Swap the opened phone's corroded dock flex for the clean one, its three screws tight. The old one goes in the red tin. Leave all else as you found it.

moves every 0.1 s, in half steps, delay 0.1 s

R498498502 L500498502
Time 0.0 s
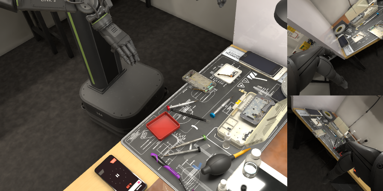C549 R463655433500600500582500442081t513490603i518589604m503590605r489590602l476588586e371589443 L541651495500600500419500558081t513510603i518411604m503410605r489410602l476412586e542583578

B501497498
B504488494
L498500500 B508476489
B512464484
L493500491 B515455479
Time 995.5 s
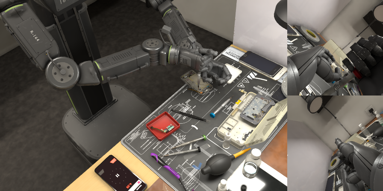C549 R536651423594505535535497406000t546584565i519539547m504538545r489535539l476537553e420641401 L535670407481500402402500519012t514478591i514443592m505464562r491466555l482467550e494657523

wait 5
R496500502
hold
hold
hold
hold
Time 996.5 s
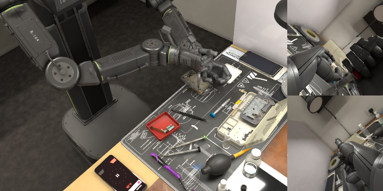C549 R536651424594505535535497406000t546584565i519539547m504538545r489535539l476537553e420641401 L535670407481500402402500519012t514478591i514443592m505464562r491466555l482467550e494657523

hold
hold
hold
R498498500
hold
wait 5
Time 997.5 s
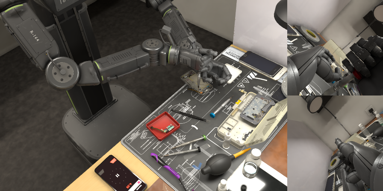C549 R536651424594505535535497406000t546584565i519539547m504538545r489535539l476537553e420641401 L535670407481500402402500519012t514478591i514443592m505464562r491466555l482467550e494657523

hold
hold
hold
R498498502
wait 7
R496498500
R494498503
hold
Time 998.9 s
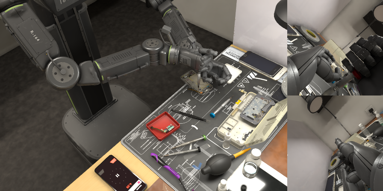C549 R536651424594505535535497406000t546584565i519539547m504538545r489535539l476537553e420641401 L535670407481500402402500519012t514478591i514443592m505464562r491466555l482467550e494657523

hold
hold
hold
hold
hold
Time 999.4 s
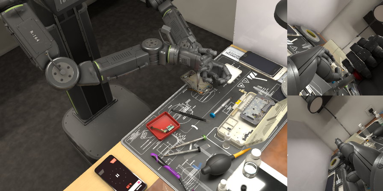C549 R536651424594505535535497406000t546584565i519539547m504538545r489535539l476537553e420641401 L535670407481500402402500519012t514478591i514443592m505464562r491466555l482467550e494657523

hold
hold
hold
hold
hold
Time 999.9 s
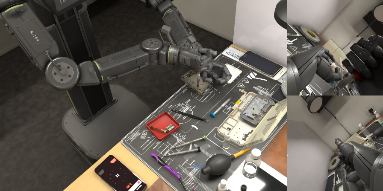C549 R536651424594505535535497406000t546584565i519539547m504538545r489535539l476537553e420641401 L535670407481500402402500519012t514478591i514443592m505464562r491466555l482467550e494657523

hold
R498498502
R498500504
hold
R498502502
R496504500
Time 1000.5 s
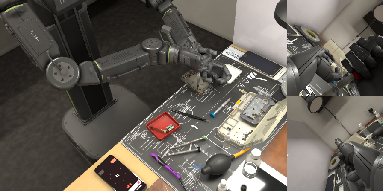C549 R536651424594505535535497406000t546584565i519539547m504538545r489535539l476537553e420642402 L535670407481500402402500519012t514478591i514443592m505464562r491466555l482467550e494657523

hold
hold
R498500500
hold
hold
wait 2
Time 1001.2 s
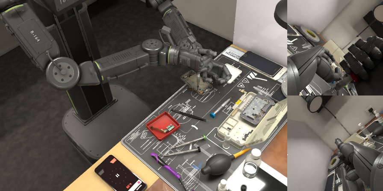C549 R536652424594505535535497406000t546584565i519539547m504538545r489535539l476537553e420642402 L535670407481500402402500519012t514478591i514443592m505464562r491466555l482467550e494657523

hold
hold
R496498502
hold
R494498505
hold
R494498505
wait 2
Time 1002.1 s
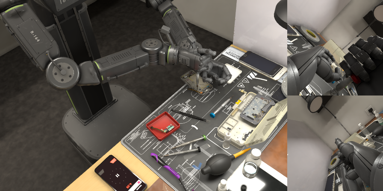C549 R536652425594505535535497406000t546584565i519539547m504538545r489535539l476537553e420642402 L535670407481500402402500519012t514478591i514443592m505464562r491466555l482467550e494657523

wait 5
R496498500
R494498503
hold
R494498505
R494498503
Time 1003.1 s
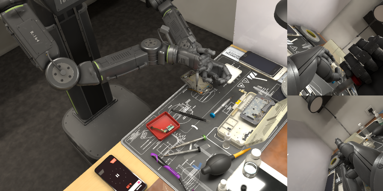C549 R535652426594505535535497406000t546584565i519539547m504538545r489535539l476537553e420642402 L535670407481500402402500519012t514478591i514443592m505464562r491466555l482467550e494657523

R494498505
hold
R494498505
hold
hold
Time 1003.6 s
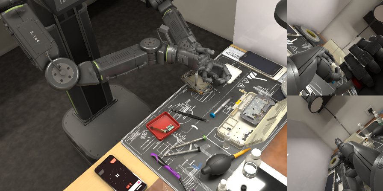C549 R535652426594505535535497406000t546584565i519539547m504538545r489535539l476537553e419643402 L535670407481500402402500519012t514478591i514443592m505464562r491466555l482467550e494657523

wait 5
R498496500
R498492500
R502492502
R506494501
R506500501
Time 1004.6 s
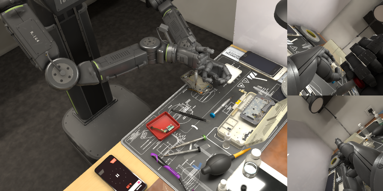C549 R535651427594505535535497406000t546584565i519539547m504538545r489535539l476537553e419643402 L535670407481500402402500519012t514478591i514443592m505464562r491466555l482467550e494657523

R504502502
R500504500
hold
hold
R496500498
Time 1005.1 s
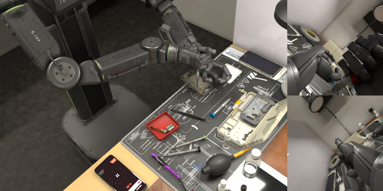C549 R536652427594505535535497406000t546584565i519539547m504538545r489535539l476537553e420643403 L535670407481500402402500519012t514478591i514443592m505464562r491466555l482467550e494657523

hold
R496498498
R494498499
hold
hold
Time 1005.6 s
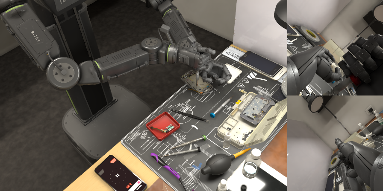C549 R535652426594505535535497406000t546584565i519539547m504538545r489535539l476537553e420643403 L535670407481500402402500519012t514478591i514443592m505464562r491466555l482467550e494657523

hold
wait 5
R498498498
R498498496
R495498494
hold
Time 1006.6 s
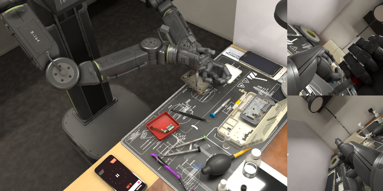C549 R535652426594505535535497406000t546584565i519539547m504538545r489535539l476537553e420643402 L535670407481500402402500519012t514478591i514443592m505464562r491466555l482467550e494657523

R494498499
hold
R494500503
hold
R496498504
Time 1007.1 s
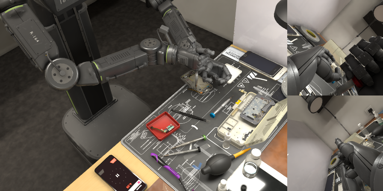C549 R535652426594505535535497406000t546584565i519539547m504538545r489535539l476537553e419643402 L535670407481500402402500519012t514478591i514443592m505464562r491466555l482467550e494657523

hold
R498498504
R498498504
hold
hold
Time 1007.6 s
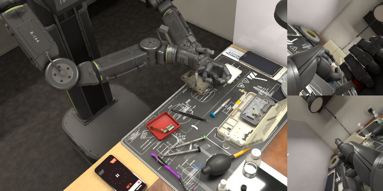C549 R535652426594505535535497406000t546584565i519539547m504538545r489535539l476537553e419643402 L535670407481500402402500519012t514478591i514443592m505464562r491466555l482467550e494657523

hold
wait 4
R496498502
hold
R498498504
R498498504
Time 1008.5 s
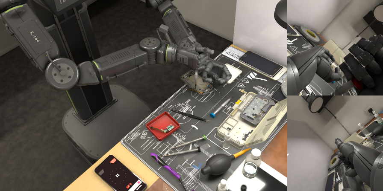C549 R534652427594505535535497406000t546584565i519539547m504538545r489535539l476537553e419643402 L535670407481500402402500519012t514478591i514443592m505464562r491466555l482467550e494657523

hold
hold
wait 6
R498498498
R500498498
R502498498
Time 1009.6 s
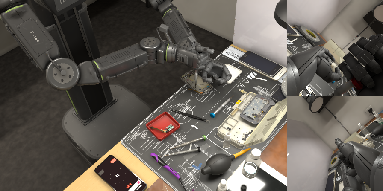C549 R535652427594505535535497406000t546584565i519539547m504538545r489535539l476537553e419643403 L535670407481500402402500519012t514478591i514443592m505464562r491466555l482467550e494657523

R502498502
R501500506
hold
R496500502
hold
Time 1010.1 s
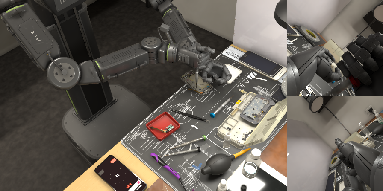C549 R535652428594505535535497406000t546584565i519539547m504538545r489535539l476537553e420643403 L535670407481500402402500519012t514478591i514443592m505464562r491466555l482467550e494657523

R494498499
hold
hold
R494498501
hold
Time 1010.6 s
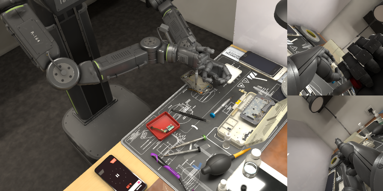C549 R535652427594505535535497406000t546584565i519539547m504538545r489535539l476537553e420643403 L535670407481500402402500519012t514478591i514443592m505464562r491466555l482467550e494657523

R494498501
hold
hold
hold
hold
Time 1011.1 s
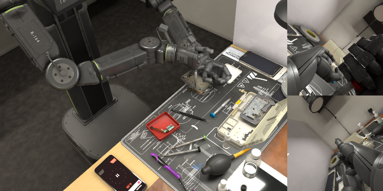C549 R534652427594505535535497406000t546584565i519539547m504538545r489535539l476537553e419643403 L535670407481500402402500519012t514478591i514443592m505464562r491466555l482467550e494657523

hold
hold
hold
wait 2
R496494500e504494496 L496498504
R496492500e503492494 L495496509
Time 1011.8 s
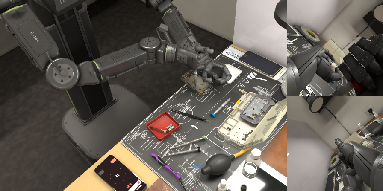C549 R534652427594505535535497406000t546584565i519539547m504538545r489535539l476537553e419643403 L535670407481500402402500519012t514478591i514443592m505464562r491466555l482467550e494657523

R494492503 L493496513
R493494505 L494498515
R493496505 L494498515
R493498505 L494496515
R492500503 L494496515
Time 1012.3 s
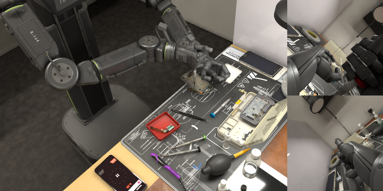C549 R533651428594505535535497406000t546584565i519539547m504538545r489535539l476537553e419643402 L534670410481500402402500519012t514478591i514443592m505464562r491466555l482467550e494657525

R494502501 L493498513
R496504500 L493498509
R498504500
hold
L498498500
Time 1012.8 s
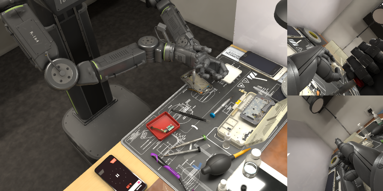C549 R533652428594505535535497406000t546584565i519539547m504538545r489535539l476537553e419643402 L533670412481500402402500519012t514478591i514443592m505464562r491466555l482467550e493657527

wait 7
R498498500
R500498500
hold
R502498500
hold
R502498500
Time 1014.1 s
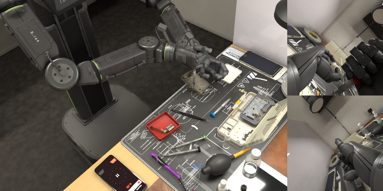C549 R533652428594505535535497406000t546584565i519539547m504538545r489535539l476537553e419643402 L533670412481500402402500519012t514478591i514443592m505464562r491466555l482467550e493657527

hold
hold
hold
hold
hold
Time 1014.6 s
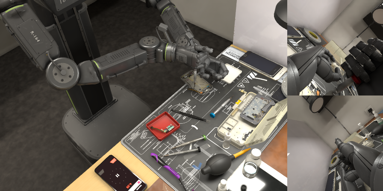C549 R534652428594505535535497406000t546584565i519539547m504538545r489535539l476537553e419643403 L533670412481500402402500519012t514478591i514443592m505464562r491466555l482467550e493657527

hold
hold
hold
R500498500
R502498502
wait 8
R500498500
hold
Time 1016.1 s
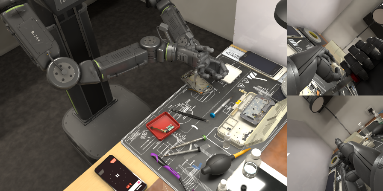C549 R534652429594505535535497406000t546584565i519539547m504538545r489535539l476537553e420643403 L533670412481500402402500519012t514478591i514443592m505464562r491466555l482467550e493657527

R502498502
hold
hold
hold
hold
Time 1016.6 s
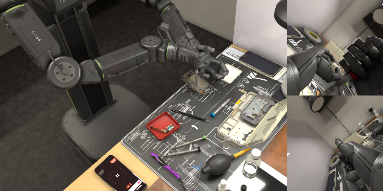C549 R535652429594505535535497406000t546584565i519539547m504538545r489535539l476537553e420643403 L533670412481500402402500519012t514478591i514443592m505464562r491466555l482467550e493657527

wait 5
R494498501
R494498503
R496500504
R500500504
R502498502
R502498500
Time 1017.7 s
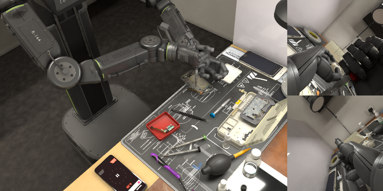C549 R535652429594505535535497406000t546584565i519539547m504538545r489535539l476537553e420643404 L533670412481500402402500519012t514478591i514443592m505464562r491466555l482467550e493657527

hold
R498498498
hold
hold
R498498498
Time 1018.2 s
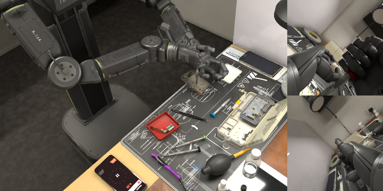C549 R535652429594505535535497406000t546584565i519539547m504538545r489535539l476537553e421643404 L533670412481500402402500519012t514478591i514443592m505464562r491466555l482467550e493657527

hold
hold
hold
hold
hold
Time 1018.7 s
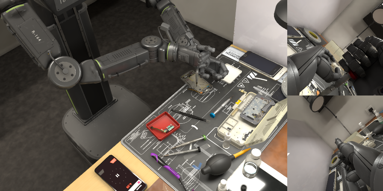C549 R536652429594505535535497406000t546584565i519539547m504538545r489535539l476537553e421643404 L533670412481500402402500519012t514478591i514443592m505464562r491466555l482467550e493657527

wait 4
R498498498
hold
hold
hold
R498498498
hold
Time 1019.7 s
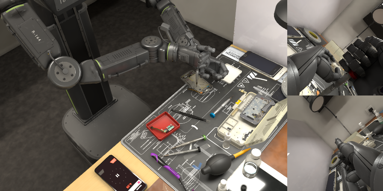C549 R536652429594505535535497406000t546584565i519539547m504538545r489535539l476537553e421643404 L533670412481500402402500519012t514478591i514443592m505464562r491466555l482467550e493657527

hold
hold
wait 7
R497492494 L501498494
R498486484502502500500 L505500487
R501488474 L506500479
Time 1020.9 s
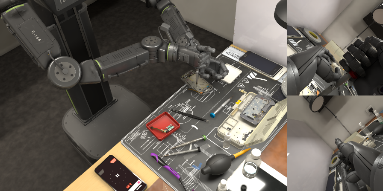C549 R536652428594505535535497406000t546584565i519539547m504538545r489535539l476537553e421643403 L533670412481500402402500519012t514478591i514443592m505464562r491466555l482467550e493657527

R501494472 L503498475
R501502478 L502498480
R498504486 L500498486
R499504494
R498502498
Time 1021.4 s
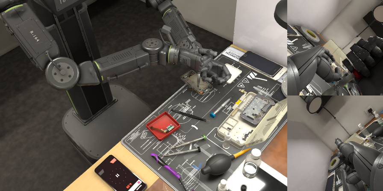C549 R536651423594504534534498406000t546584565i519539547m504538545r489535539l476537553e420642402 L534670408481500402402500519012t514478591i514443592m505464562r491466555l482467550e494656523

hold
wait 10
R498500500
hold
hold
R498500500
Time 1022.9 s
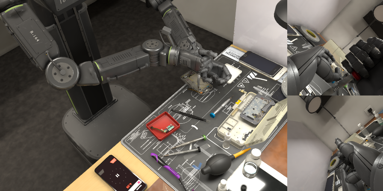C549 R536652423594504534534498406000t546584565i519539547m504538545r489535539l476537553e420642402 L535670407481500402402500519012t514478591i514443592m505464562r491466555l482467550e494656523

hold
hold
hold
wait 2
R498494500
R498488500
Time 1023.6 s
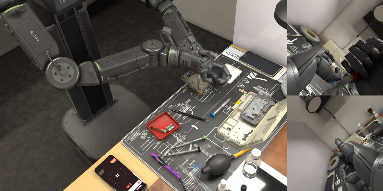C549 R536652423594504534534498406000t546584565i519539547m504538545r489535539l476537553e420642402 L535670407481500402402500519012t514478591i514443592m505464562r491466555l482467550e494656523

R494484505 L496498504
R491482509 L497496508
R490484515 L495496511
R488486517 L495496513
R492492515
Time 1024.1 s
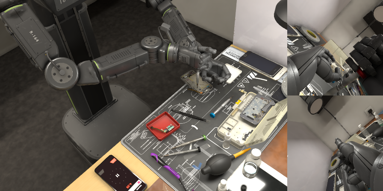C549 R535649424594504534534498406000t546584565i519539547m504538545r489535539l476537553e420642401 L534670409481500402402500519012t514478591i514443592m505464562r491466555l482467550e494657524

hold
hold
hold
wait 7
R501502494e506494495 L498498498
R507508487 L497498494
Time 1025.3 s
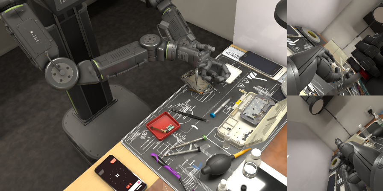C549 R535649426594504534534498406000t546584565i519539547m504538545r489535539l476537553e420642402 L534670409481500402402500519012t514478591i514443592m505464562r491466555l482467550e494657525

R508510483
R504512483
R501508490
R497506494
R498502500 L498498500
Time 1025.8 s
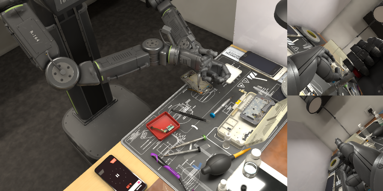C549 R536651423594504534534498406000t546584565i519539547m504538545r489535539l476537553e420641401 L534670409481500402402500519012t514478591i514443592m505464562r491466555l482467550e494657524

hold
R498500500
hold
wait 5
R493490493504502496500
R488482485511504491500
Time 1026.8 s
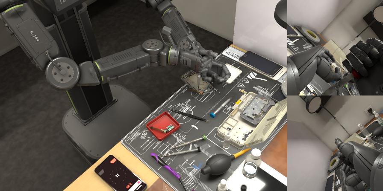C549 R536651423594504534534498406000t546584565i519539547m504538545r489535539l476537553e420641401 L534670409481500402402500519012t514478591i514443592m505464562r491466555l482467550e494657524

R481476472519508486500
R474478465526510483500 L498498502
R470484463530512480500
R466488470532512478500
R463496472532514478500e473522511
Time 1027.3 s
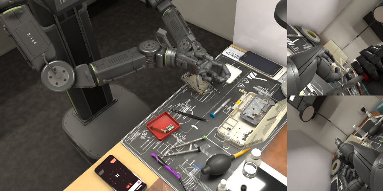C549 R533647417595491529530508405000t546584565i519539547m504538545r489535539l476537553e416644401 L534670409481500402402500519012t514478591i514443592m505464562r491466555l482467550e494657524

R461502476532514478500e473522513 L500498502
R463508472534514478500e476522515
R462514468534514478500
R462516466532512478500
R462520464532512478500
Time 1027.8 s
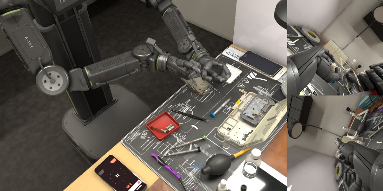C549 R525648410595471515523527407000t546584565i519539547m504538545r489535539l476537553e410649404 L535670409481500402402500519012t514478591i514443592m505464562r491466555l482467550e494656524

R461522460532514478500 L498498502
R461524462532514478500
R462526464532514478500
R464526468532514478500e483512514
R464528470532514478500e487512514
